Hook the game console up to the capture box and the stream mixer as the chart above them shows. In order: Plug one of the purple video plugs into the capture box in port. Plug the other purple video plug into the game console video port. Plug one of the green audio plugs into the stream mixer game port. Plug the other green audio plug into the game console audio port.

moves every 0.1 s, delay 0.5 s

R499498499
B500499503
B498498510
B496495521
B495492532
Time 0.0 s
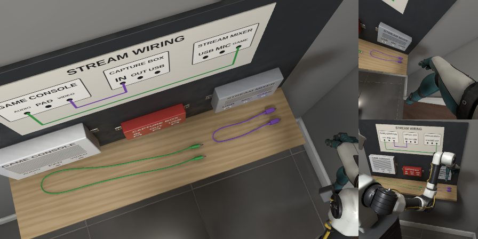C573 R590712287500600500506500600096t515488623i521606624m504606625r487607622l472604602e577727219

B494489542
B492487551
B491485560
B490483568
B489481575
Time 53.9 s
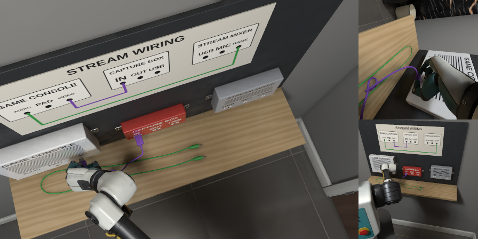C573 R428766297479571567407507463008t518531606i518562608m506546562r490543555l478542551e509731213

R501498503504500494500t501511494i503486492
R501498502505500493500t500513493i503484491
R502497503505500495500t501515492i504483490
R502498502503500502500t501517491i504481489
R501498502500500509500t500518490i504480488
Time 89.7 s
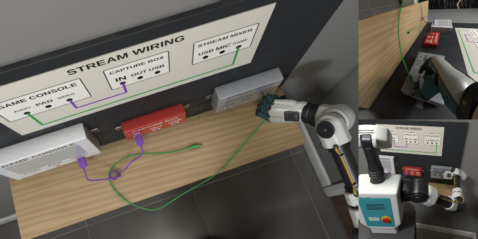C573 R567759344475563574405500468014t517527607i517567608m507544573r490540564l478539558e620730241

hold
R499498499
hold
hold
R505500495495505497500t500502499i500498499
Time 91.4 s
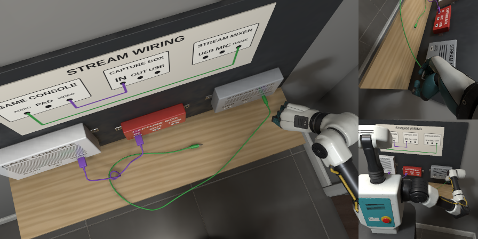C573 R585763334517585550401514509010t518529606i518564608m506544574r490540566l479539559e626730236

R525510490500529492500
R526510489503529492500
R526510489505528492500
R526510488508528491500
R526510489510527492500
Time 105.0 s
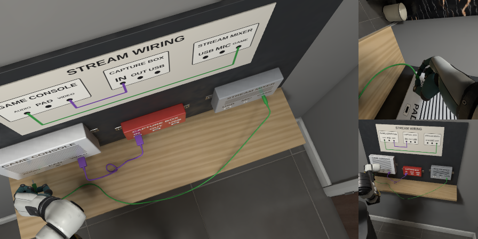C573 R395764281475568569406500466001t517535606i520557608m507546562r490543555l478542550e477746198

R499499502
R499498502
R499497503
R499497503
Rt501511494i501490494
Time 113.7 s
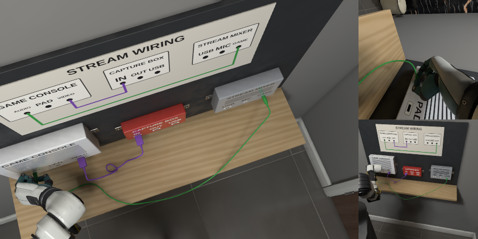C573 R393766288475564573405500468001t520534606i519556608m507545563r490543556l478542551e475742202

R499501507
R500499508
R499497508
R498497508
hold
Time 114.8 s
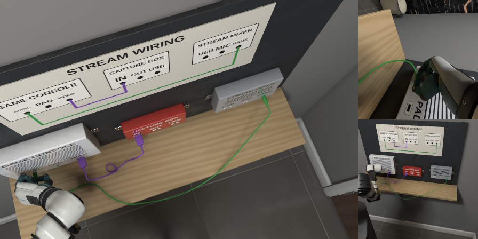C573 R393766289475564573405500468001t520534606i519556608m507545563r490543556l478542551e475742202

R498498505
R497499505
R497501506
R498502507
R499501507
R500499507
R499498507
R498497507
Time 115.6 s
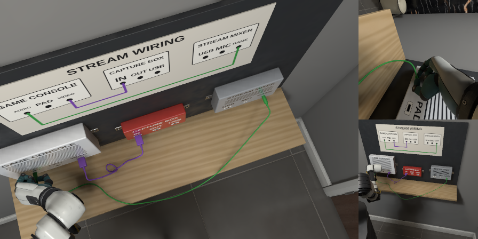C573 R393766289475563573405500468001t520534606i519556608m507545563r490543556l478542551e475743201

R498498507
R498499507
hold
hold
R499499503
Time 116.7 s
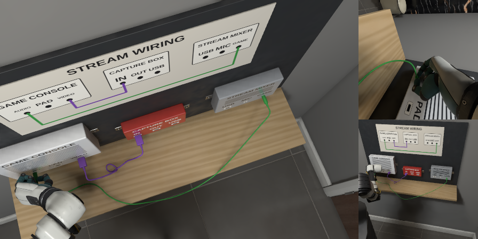C573 R393766288475563573405500468001t519534607i519556608m507545563r490543556l478542551e475743201

R499498502
hold
R499499501
hold
hold
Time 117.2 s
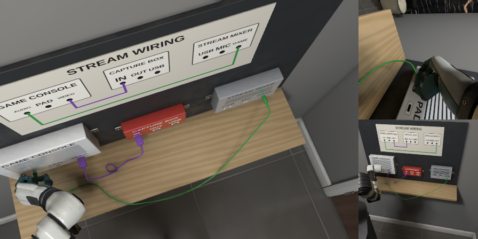C573 R393766288475563573405500468001t519534606i519556608m507545563r490543556l478542551e475743201

Rt501511494i502489493
R500499500t501500500i500499500
Rt500498500i500502500
Rt500495501i500504500
Rt499490501i499512500m500499503r500499502l500499501
R500497498t499491501i499512499m500499506r500496503l500498504
R500492496t499497499i499507499m500500507r500499505l500499503
R501487493t499501499m500500506r500499503l501499505
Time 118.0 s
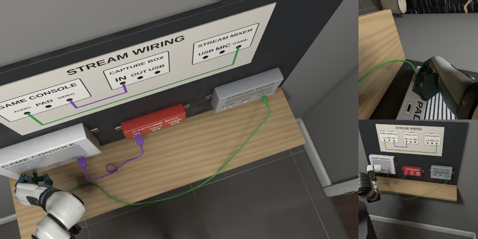C573 R393766288475563574405500468001t519534607i519556609m507545563r490543556l478542551e475743201

R503482489i499499500m499500505r500501505l501499504
R505481484t500501500m499500504r500499505l501499504
R506483481t500501500i500499500l500500502
R506486482r500500502l500500501
R504491488r500500501l500500501
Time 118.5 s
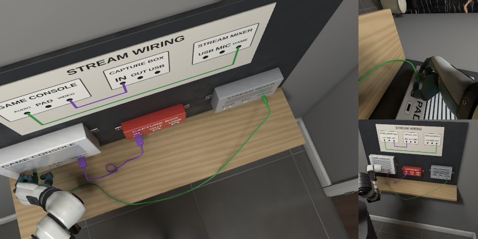C573 R393765288475563574405500468016t518525607i518568608m507544569r490541560l478540555e476743201

hold
R500499498
hold
hold
R503493489t499491500i499508500
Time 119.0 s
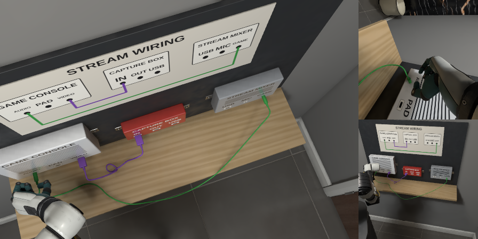C573 R396758281475563574405500468014t517527607i517567608m506544574r490540565l479539559e477746196

R507488478
R511483467i499507500
R512481463
R511481465
R509485472
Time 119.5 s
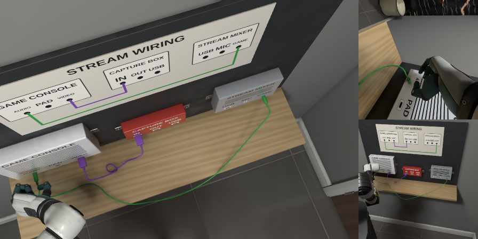C573 R396758281475563574405500468014t517527607i517568608m506544574r490540566l479539560e477747195

R506491484
hold
hold
hold
hold
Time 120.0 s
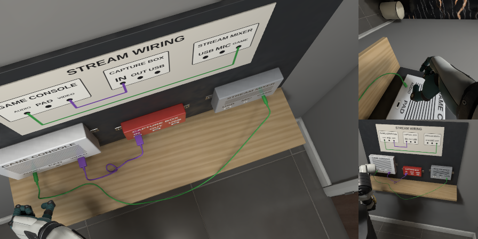C573 R401750265475563574405500468027t516518607i516576608m506544574r490540566l479539560e478751184

hold
hold
hold
hold
hold
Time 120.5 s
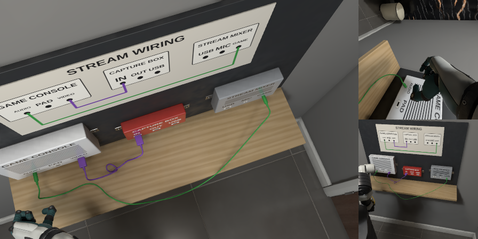C573 R402749263475563574405500468027t516518607i516576608m506544574r490540566l479539560e478752181

hold
hold
R500498498
hold
hold
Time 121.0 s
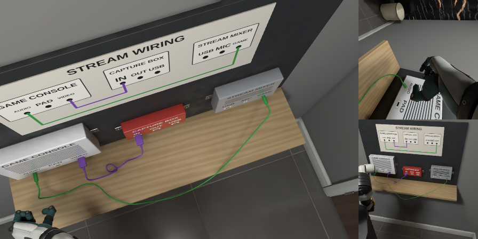C573 R402749263475563574405500468027t516518607i516576608m506544574r490540566l479539560e477751181

hold
hold
hold
hold
hold
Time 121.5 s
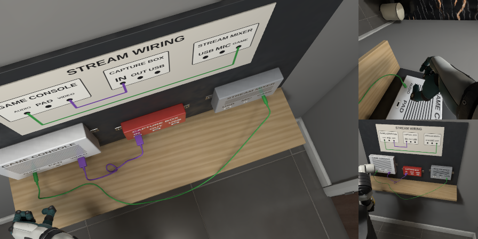C573 R402749263475563574405500468027t516518607i516576608m506544574r490540566l479539560e477751181

done
